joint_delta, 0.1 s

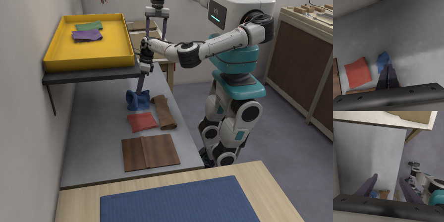R joints 97 72 -84 124 -82 91 -36, 383 -277 257, 10 10 -99, -99 2 -10, 80. L joints 75 6 -92 77 60 -83 66, 526 -5 74, 26 7 -96, -12 -99 -10, 5. Torso joints 403. Base. Camera 657 1172 756, -19 -80 -56, -97 22 1

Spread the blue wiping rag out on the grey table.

L489490495484490511499499 B500500500
